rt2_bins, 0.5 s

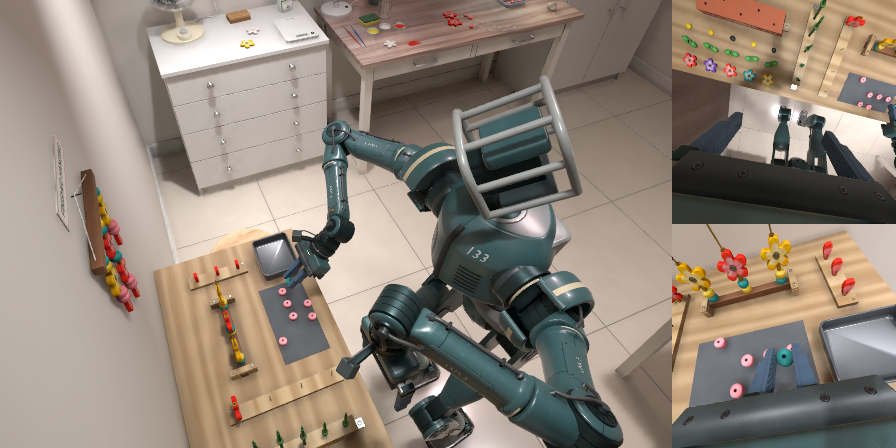R 447 -237 71, 71 -1 -71, -2 -100 -1, 22. L 416 206 369, 0 0 -100, 0 -100 0, 110. Base. Camera 633 484 1165, -27 -59 -76, -91 40 0

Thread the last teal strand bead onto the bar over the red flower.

0 189 149 199 128 128 128 219 128 128 128 128 128 128 0 128 128 128
